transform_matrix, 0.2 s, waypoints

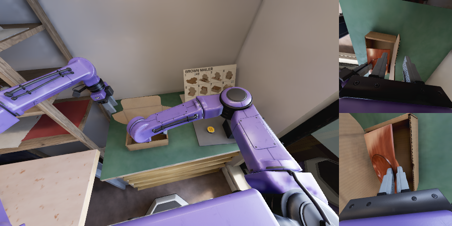R 467 39 135, 47 -2 -88, -88 2 -47, 12. L 586 190 245, -1 -17 -99, 100 -4 0, 40. Base. Head -11 49. Camera 127 -15 665, 65 -13 -75, -20 -98 0
right matrix: -0.026 -0.883 0.470 0.467 -1.000 0.018 -0.022 0.039 0.011 -0.470 -0.883 0.135; gripper: 0.012
left matrix: 0.039 0.999 -0.010 0.586 0.984 -0.040 -0.171 0.190 -0.171 -0.003 -0.985 0.245; gripper: 0.040
base: 0.000 0.000 0.000
head: -0.199 0.850

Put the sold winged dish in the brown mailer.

right matrix: -0.020 -0.882 0.471 0.469 -1.000 0.016 -0.013 0.048 0.003 -0.471 -0.882 0.133; gripper: 0.006
left matrix: 0.040 0.999 -0.010 0.586 0.984 -0.041 -0.171 0.189 -0.172 -0.003 -0.985 0.245
